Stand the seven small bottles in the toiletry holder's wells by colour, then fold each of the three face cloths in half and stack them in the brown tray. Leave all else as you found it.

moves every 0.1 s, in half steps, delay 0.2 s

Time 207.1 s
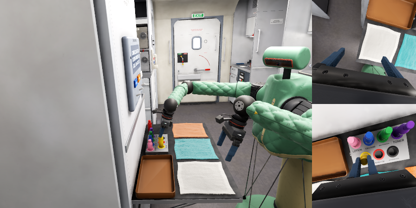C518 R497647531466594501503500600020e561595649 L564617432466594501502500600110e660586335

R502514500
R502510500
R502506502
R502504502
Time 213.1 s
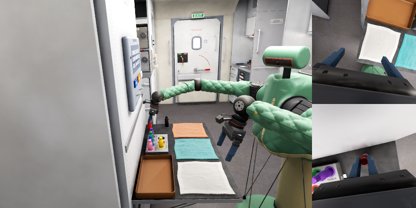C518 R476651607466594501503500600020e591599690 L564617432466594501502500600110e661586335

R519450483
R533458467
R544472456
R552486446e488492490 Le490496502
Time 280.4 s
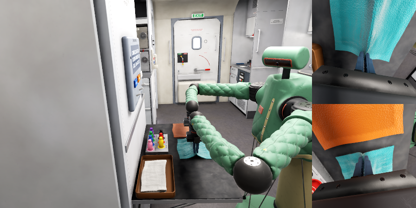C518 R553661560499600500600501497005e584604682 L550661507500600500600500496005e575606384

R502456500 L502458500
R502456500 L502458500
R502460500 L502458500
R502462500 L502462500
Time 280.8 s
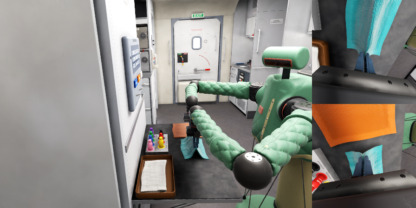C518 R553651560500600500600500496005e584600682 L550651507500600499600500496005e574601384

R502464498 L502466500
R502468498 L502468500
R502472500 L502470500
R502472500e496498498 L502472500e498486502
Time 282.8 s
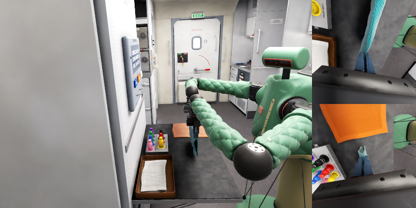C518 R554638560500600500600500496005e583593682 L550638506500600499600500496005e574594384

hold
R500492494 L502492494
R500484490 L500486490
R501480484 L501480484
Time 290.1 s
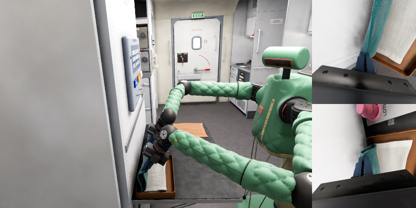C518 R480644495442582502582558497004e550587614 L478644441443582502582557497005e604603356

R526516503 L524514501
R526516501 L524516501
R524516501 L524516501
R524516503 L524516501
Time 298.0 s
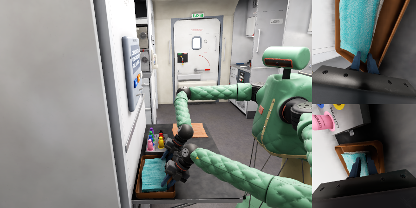C518 R502666494443582502582557497019e550599617 L500666440443582502582557497020e618609348

R514482501 L514482501
R516480501 L514480501
R518478503 L516478503
R520476501 L520474503
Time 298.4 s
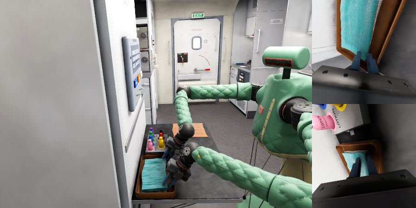C518 R504663494442582502582558497019e550596617 L502664440443582502582557497020e620608347

R524472501 L524470501
R528470501500500496500 L526470499500500496500
R528470501500500492500 L530470501500500492500
R528474499500500490500 L528474501500500490500
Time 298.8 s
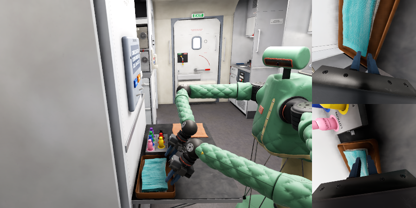C518 R509658494443582502582557497019e550593618 L507658440444583502583556497020e623606346

R528478499498500490500 L526476501500500490500
R526478501498500490500 L526478501498500490500
R524478503500500490500 L526478501498500490500
R522482501500500490500 L522480501500500490500
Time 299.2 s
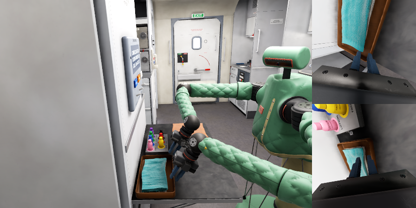C518 R515653493450587501586550497019e550591618 L513653440450587502587550497020e625604345

R522482499500500492500 L520480501500500490500
R518482501500500492500 L518482501498500492500
R518484503498500492500 L518484501498500494500
R516488503498500494500 L514488503500500494500
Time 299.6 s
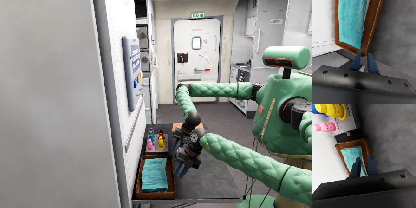C518 R519650493456590502590544497019e550590618 L517650439456590501590544497020e625602345

R512488500500500496500 L512488502500500494500
L508492500
hold
hold
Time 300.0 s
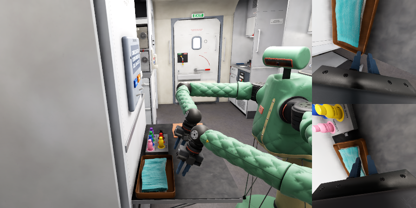C518 R521648493459591501591541497019e550590618 L519648440459591502591541497020e625601345

R504496502
R504496504 L502496504
R505498516500500498500 L505496516e484498507
R509500528 L509498528500500498500
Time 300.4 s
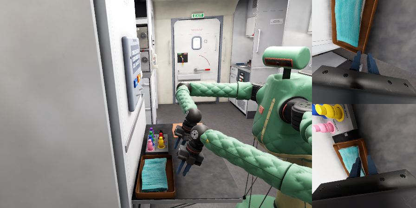C518 R521648493459591501591541497019e550590619 L519648439460591501591540497020e625601345

R510500544498500496500 L512498545500500496500
R514500557498500494500 L514500559498500494500
R519502571500500492500 L517500573498500492500
R523504579500500490505 L521502581500500490505
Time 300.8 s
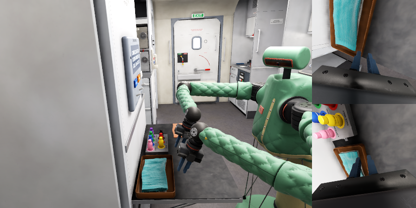C518 R523648502462592501592538497019e553591628 L521648448462593501593538497020e619601348

R523502587500500490500 L523502585500500490500e428504543
R525502589500500490508 L523502589500500490508e424502549
R525504589500500490500e535504579 L522502591500500492500
R522504591500500490504 L522504591500500490504
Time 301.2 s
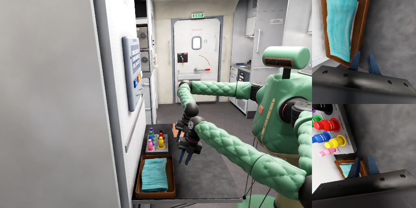C518 R529650523469595501595531497027e559592645 L526650469470595501595530497028e604602356

R522502591500502490500 L522502591500500490500e423508563
R525502589500500490503 L522500591498500490503e425500563
R526504591500500490500 L524504591498500490500
R524506593498500490504 L524504591500500490504
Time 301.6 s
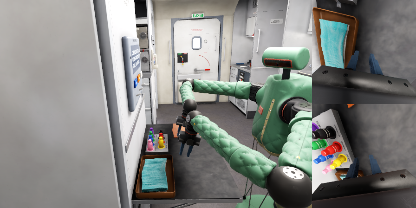C518 R533650540476597501597525497034e569591663 L530650486476597501597524497035e589603369

R522502591498500490500 L522500591500500490500
R522504591500500490503 L522502591500500490503
R525502589500500490500 L522504591500502490500e439510578
R523502589500500490504 L523504589500502490503e443506578
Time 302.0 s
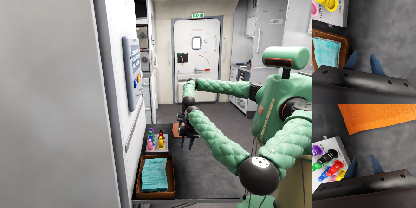C518 R538652560483599500598517497041e582594681 L535652506484599500599516497042e574605384

R523502587500500490500 L523502589500500492500
R525504589500500490503 L524504591500500490504
R525502589500500490500 L523502589500500490500
R523504587500500490500 L521502587500500490500
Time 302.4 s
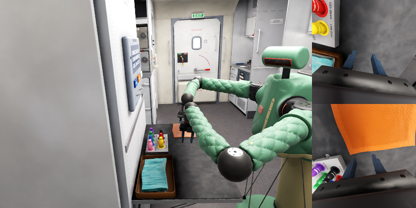C518 R543654582491600500600509497048e598595696 L541653529492600500600508497049e562607402

R523504587500500490500e566502547 L523502587500500490500
R523502585500500490500e564500543 L523504585500500492500
R525500587e570502541 L523504587500500494500e466508589
R525502587502500496500e573504539 L523502587
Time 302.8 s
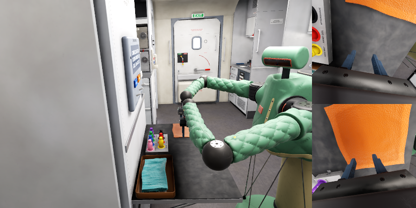C518 R548655602498600499600501497048e615595707 L545655548499600500600501497049e554609421

R523502585e573502535 L523502583
R523504581 L521504581
R519510571 L519510571
R516518561 L516520561
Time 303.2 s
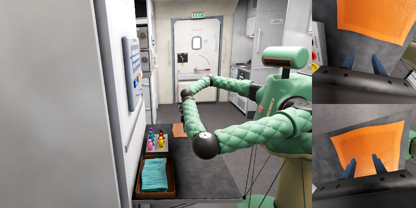C518 R552656619500600500600500497048e633596716 L549656565500600499600500497049e548610440

R512530545 L512530545
R509538528 L509538528
R506536512 L505538514
R504532504 L504534506
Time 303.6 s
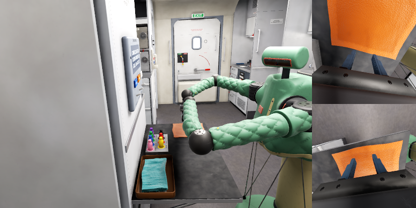C518 R555664630500600500600500497048e643598719 L552664576500600499600500497049e547614450

R502526500 L502526500
R502520500 L502518498
R502514500 L502514498
R502510498 L502510498
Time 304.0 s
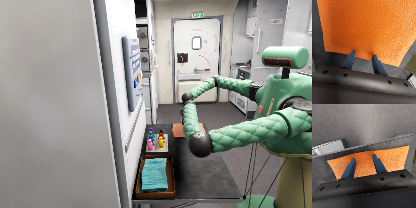C518 R555670631500600500600500497048e644599720 L552670577500600500600500496049e547618451

R502506498 L502508498
R502504498 L502506498
R502504498 L502504498
R502504498
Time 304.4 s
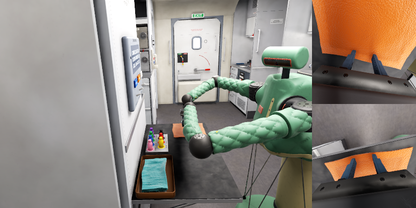C518 R555672631500600500600500497048e644600720 L552672577500600500600500496049e548619451

L502502498
hold
hold
R502504496500502500497 L502502498500500500497
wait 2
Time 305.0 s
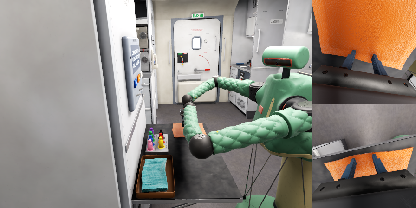C518 R555672631500600500600500497048e643600719 L552672577500600500600500496049e548619451

hold
R502504498498500500494 L502502498500500500494
hold
R502504498500500500494 L502502498500500500495
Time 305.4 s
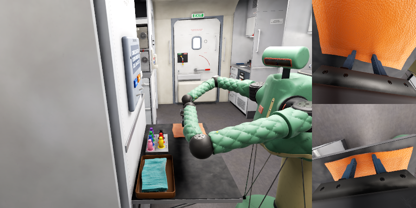C518 R555672631500600500600500496042e644600720 L552672577500600500600500496041e548619451

hold
R502504498500500500494 L502502498500500500494
hold
R502504498500500500493 L502502498500500500494
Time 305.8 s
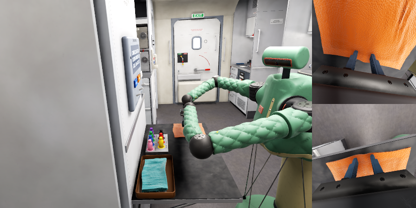C518 R555672631500600500600500496032e644600719 L552672577500600500600500496032e548619451

hold
R502504498500500500494 L502502498500500500494
hold
R502504498500500500494 L504502498500500500494
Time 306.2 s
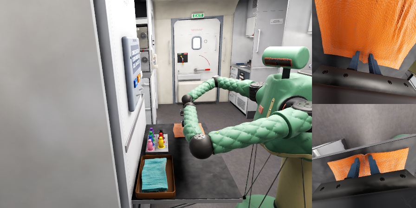C518 R555672631499600500600501497022e644600720 L552672577500600500600500496022e548619451

hold
R502504498500500500494 L502502498500500500494
hold
R502504498500500500495 L502502498500500500496
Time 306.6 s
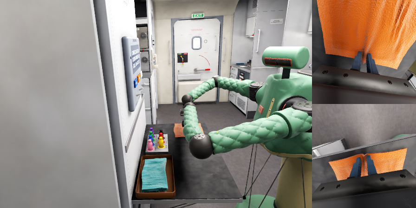C518 R555672631499600500600501497013e644600720 L552672577500600500600500496011e548619451

hold
R502504498500500500497 L502502498500500500497
hold
hold
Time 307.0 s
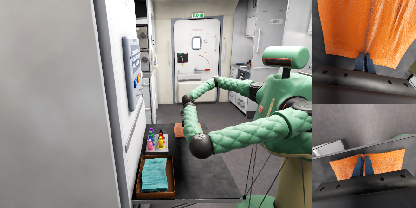C518 R556672631499600500600501497005e644600720 L552672577500600500600500496005e548619451

hold
R500498498500500500497 L502496498
R500494498 L502492496
R500488498 L502486496
R502478498 L504476498
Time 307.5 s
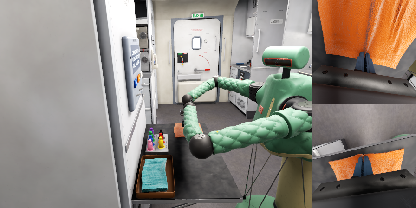C518 R555672631500600500600500497005e644600720 L552671577500600500600500496005e548619451

R502470498 L504470498
R502466498 L502468498e496480504
R502464498e492488498 L502464498e496478504
R502460498 L502460498
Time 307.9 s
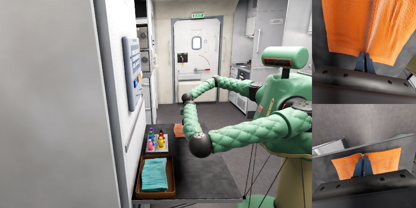C518 R555666631499600500600501497005e644599720 L552666577500600500600500496005e547616451

R502458498 L502458498
R504458498 L502456498
R502456498 L502456498
R502454498 L502456498
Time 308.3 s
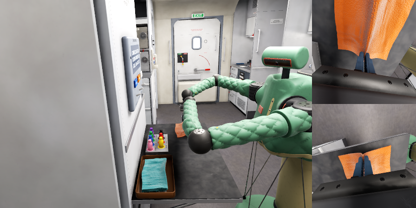C518 R555659631499600500600501497005e645596720 L552659577500600500600500496005e546611451

R502456498 L502458498
R502460498 L502460498
R502462498 L502460498
R502464498 L502464498
